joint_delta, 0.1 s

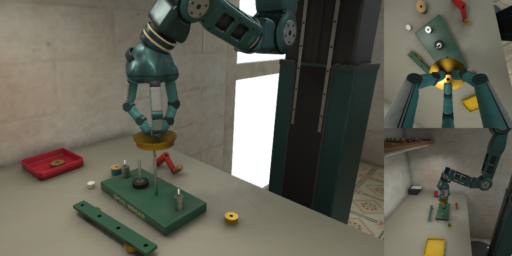R joints -11 -1 111 -33 -88 -125, 408 6 170, 0 1 -100, -66 75 1, 15, tips 0 -15 150, 14 8 150, -14 8 150. Torso joints 834. Base. Camera 628 484 340, -51 -80 -31, -84 54 0

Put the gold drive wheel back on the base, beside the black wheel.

R500499489491509510486t500521488i473484480m528484479
